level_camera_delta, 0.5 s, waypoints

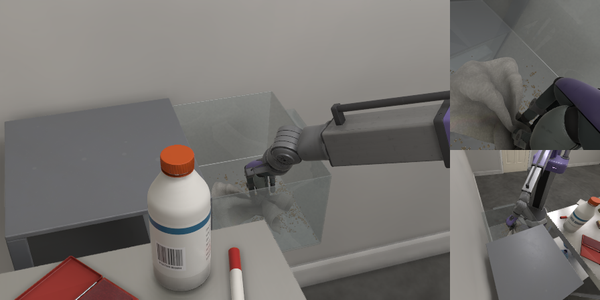R 90 913 1035, 3 99 -12, -42 12 90, 0, tips 18 42 120, 21 57 122, 3 47 122, -12 47 119, -28 49 106. Camera 942, 1 60 80, 100 -1 0

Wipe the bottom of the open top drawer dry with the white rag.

R474507541t504536475i498476489m503487493r500500500
